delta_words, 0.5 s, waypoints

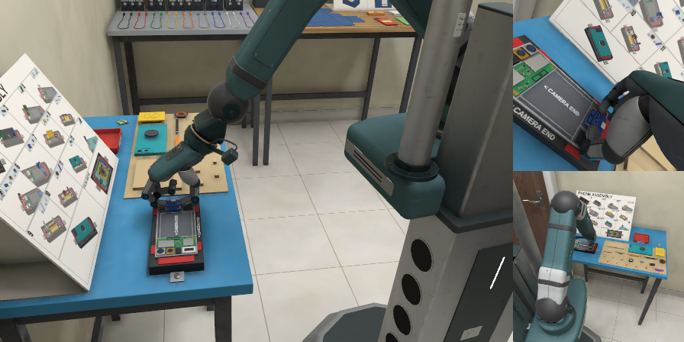R -151 516 695, 0 100 0, -98 0 -18, 14, tips 18 25 107, 17 66 108, 7 43 68. Base. Camera 542, 1 53 85, 100 -3 0

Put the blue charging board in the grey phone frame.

R left 1 down 5 close 3t499502499i500496499m500500501
